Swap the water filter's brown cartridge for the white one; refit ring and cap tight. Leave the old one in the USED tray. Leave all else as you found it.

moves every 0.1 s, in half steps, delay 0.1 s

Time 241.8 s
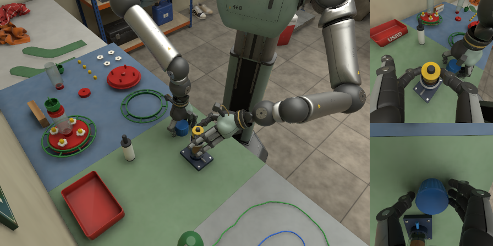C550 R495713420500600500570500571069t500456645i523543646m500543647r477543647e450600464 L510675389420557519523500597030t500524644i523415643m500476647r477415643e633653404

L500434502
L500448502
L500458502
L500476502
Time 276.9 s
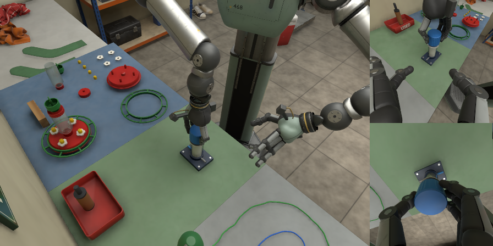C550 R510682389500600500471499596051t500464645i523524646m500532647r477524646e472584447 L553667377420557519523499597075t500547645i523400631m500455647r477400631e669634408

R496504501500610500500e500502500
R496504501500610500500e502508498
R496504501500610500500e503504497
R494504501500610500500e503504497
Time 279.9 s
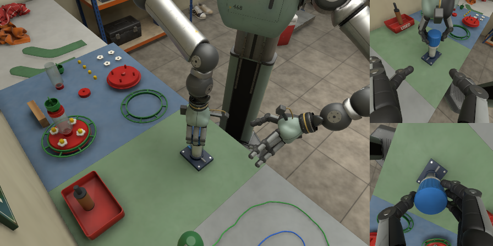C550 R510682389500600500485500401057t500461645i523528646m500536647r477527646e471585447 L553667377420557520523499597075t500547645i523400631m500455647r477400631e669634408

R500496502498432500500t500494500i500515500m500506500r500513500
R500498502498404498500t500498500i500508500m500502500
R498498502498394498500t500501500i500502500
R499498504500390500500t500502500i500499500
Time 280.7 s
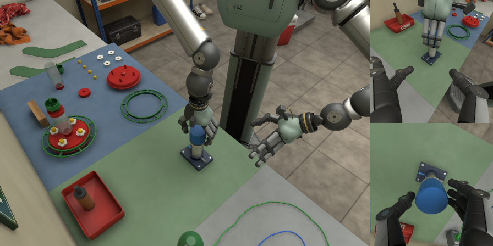C550 R510682389500600500596500470068t500456645i523542646m500542647r477541646e476575447 L553667377420557520523499597075t500547645i523400631m500455647r477400631e669634408

R499498504498392500500
R500498502498390500500e511496495
R500498502500392498500e501510496
R498498502500390498500e503504497
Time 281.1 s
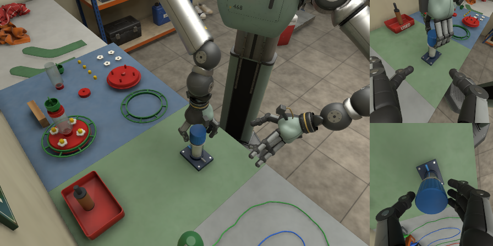C550 R510682389500600500586500550068t500456645i523542646m500542647r477541646e479570447 L553667377420557519523499597075t500547645i523400631m500455647r477400631e669634408

R499500504498390500500e505502497
R499500504498390500500e503504497
R498498502498390498500e502504498
R498498502498392498500e504498499
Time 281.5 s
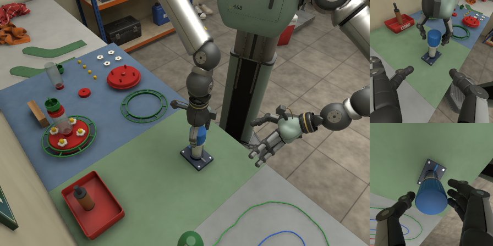C550 R510682389500600501521499598068t500456645i523542646m500542647r477541646e479571447 L553667377420557519523499597075t500547645i523400631m500455647r477400631e669634408

R499498504498390500500e502500500
R501498504498390500500e503504497
R500498502498388498500e503504497
R498498502498392498500e503504497
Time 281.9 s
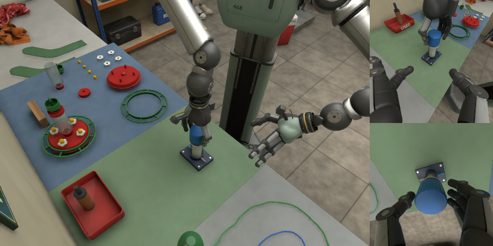C550 R510682389500600500442500581068t500456645i523542646m500542647r477541646e479570447 L553667377420557519523499597075t500547645i523400631m500455647r477400631e669634408

R498498502498402500500e503502497
R498498502498420500500e503502497
R499498504500452500500
R499498504500484500500
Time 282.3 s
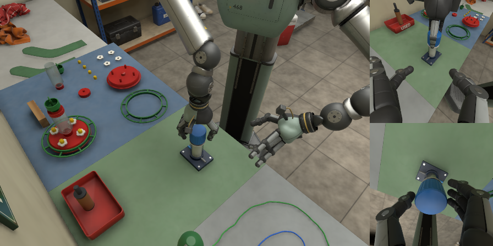C550 R510682389500600500404500527068t500456645i523542646m500542647r477541646e479570447 L553667377420557519523499597075t500547645i523400631m500455647r477400631e669634408

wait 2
Rt500504500i500496500m500497500r500496500
Rt500507500i500493500m500493500r500493500
Rt500510500i500490500m500490500r500490500
R498498502500508500500t500512500i500489500m500489500r500489500
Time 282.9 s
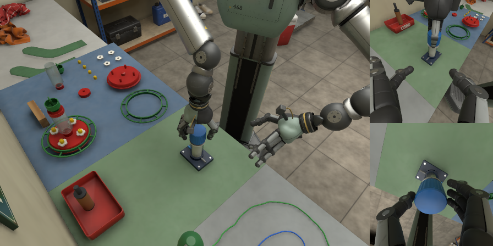C550 R510682389500600500403500525063t500459645i523539646m500540647r477539646e479570447 L553667377420557519523499597075t500547645i523400631m500455647r477400631e669634408

R498500502500546500500t500512500i500489500m500489500r500489500
R498500502500586500500t500503499i500501500m500498499r500501500
R497500505502604500500t500508498i500500499m500494499r500500499
R497500505502608500500t500515496i500498499m500490498r500498499
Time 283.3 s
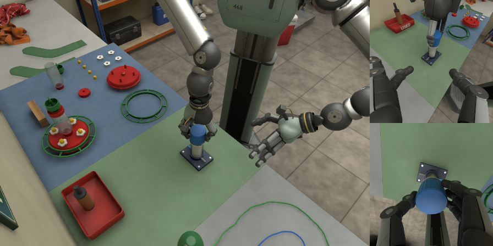C550 R510682389500600500417500555053t500464645i523528646m500535647r477528646e477573447 L553667377420557519523499597075t500547645i523400631m500455647r477400631e669634408

R497500503502606502500t500517496i500495499m500490498r500495499
R497500505502608502500t500519496i500493499m500487498r500493499
R497500505500610502500m500485497
R497500505500608500500r500494499
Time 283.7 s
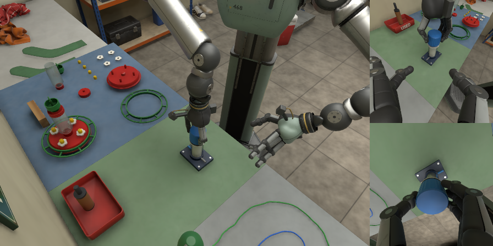C550 R510682388500600501483499598052t500466645i523528646m500535647r477528646e473580447 L553667377420557519523499597075t500547645i523400631m500455647r477400631e669634408

R497500507502606500500e496522499
R497500505502608500500e503506497
R499500504502606502500e507498496
R499500504502606502500e505500497
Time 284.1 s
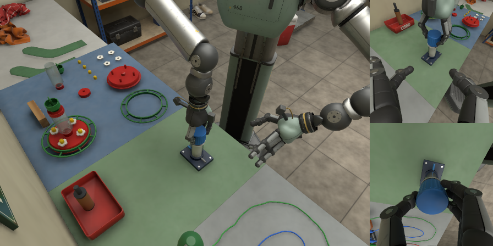C550 R510682388501600500561500580051t500466645i523527646m500535647r477528646e471584448 L553667377420557519523499597075t500547645i523400631m500455647r477400631e669634408

R499500504502610500500e503504497
R501500504502610500500e503506497
R501500504502608500500e505502497
R500500502502606500500e503506497
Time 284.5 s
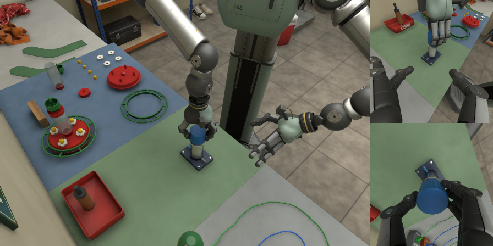C550 R510682389500600500599500510051t500467645i523527646m500535647r477528646e471584447 L553667377420557519523499597075t500547645i523400631m500455647r477400631e669634408

R500500502500608500500e505500497
R500500502500606500500e503502497
R500500500502608500500e503504497
R500500500502608500500e503506497
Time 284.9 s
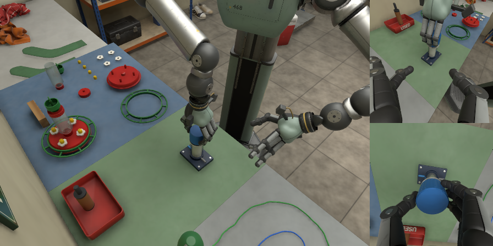C550 R510683389500600500576500435051t500466645i523527646m500535647r477528646e472584447 L553667377420557519523499597075t500547645i523400631m500455647r477400631e669634408

R500500500500606500500e503504497
R500500500500602500500
R498500500500578500500
R498500500500548500500
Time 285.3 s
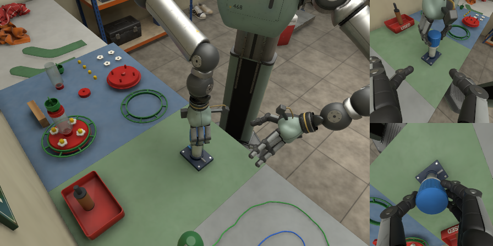C550 R510683389500600500506500400051t500466645i523527646m500535647r477527646e471585447 L553667377420557519523499597075t500547645i523400631m500455647r477400631e669634408

R498500500500524500500
hold
hold
R498498502500500500500
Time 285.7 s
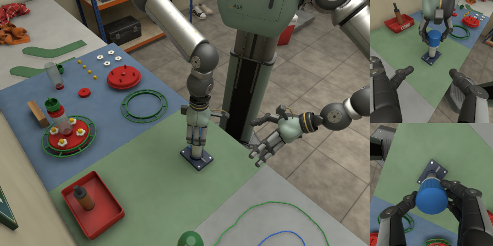C550 R510683389500600500483500401051t500466645i523527646m500535647r477527646e471588447 L553667377420557519523499597075t500547645i523400631m500455647r477400631e669634408

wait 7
Rt500517496
Rt500508499i500498500m500493500r500498500
R498500500t500499500i500501500m500500501r500501500e509490496
Rm500501500e511484495
R498500500500496500500i500501500r500501500
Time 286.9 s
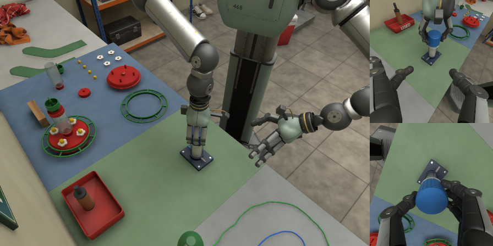C550 R510683389500600500483500401053t500465645i523527646m500536647r477527646e471586447 L553667377420557519523499597075t500547645i523400631m500455647r477400631e669634408

R497500503500482500500t500500499i500501500m500501499r500501500
R497498503498464498500t500499500i500502500m500502500r500502500
R498498502498432498500t500496500i500506500m500505500r500506500e510480498
R497498505498404500500t500492500i500512501m500508500r500512501
